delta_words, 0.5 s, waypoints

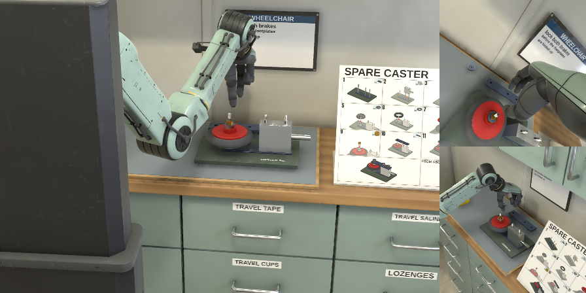R 36 724 1809, 1 100 4, 13 -4 99, 44, tips 20 25 148, 31 88 150, 8 88 150, -13 48 80. Base. Camera 1788, 0 43 90, 100 0 0

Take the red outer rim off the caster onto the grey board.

R left 13 down 3 near 42 tipleft 1 open 1t500500500i500501500m500500500r500500500 B500500500
